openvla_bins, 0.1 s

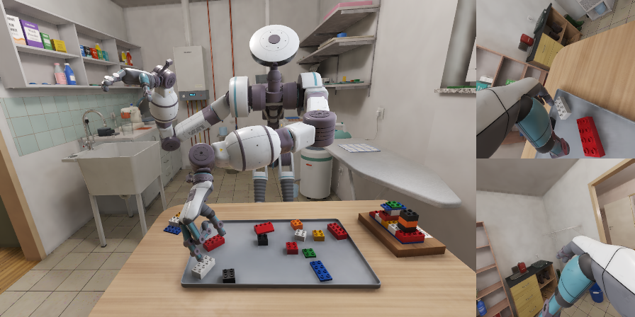R -402 -247 826, 13 76 -64, -87 -23 -45, 119, tips 21 -14 152, 30 130 154, 6 130 155. L -81 242 650, 48 88 7, 49 -33 81, 60, tips 21 -3 153, 21 -113 154, 9 -54 92. Camera 482, -5 -95 -29

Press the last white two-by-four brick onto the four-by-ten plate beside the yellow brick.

128 128 128 128 128 128 255 128 128 128 128 128 128 128 128 128 124 129 121 124 128 130 129 128 128 128 128 128 128 128 128 128
